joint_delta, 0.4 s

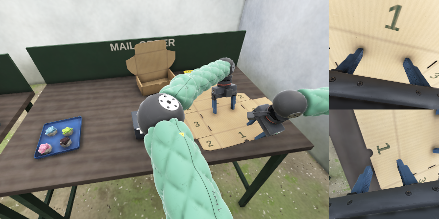R joints 101 43 -97 123 78 -82 -13, 692 -103 867, 32 2 -95, 94 7 32, 55. L joints 103 10 -111 66 126 -90 54, 872 -64 837, -34 -2 -94, 7 -100 0, 90. Torso joints 470. Base. Camera 313 349 1416, 73 -14 -67, -21 -98 -3

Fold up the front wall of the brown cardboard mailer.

R502514500555476491541500 L511519494561502525531501 B500500500
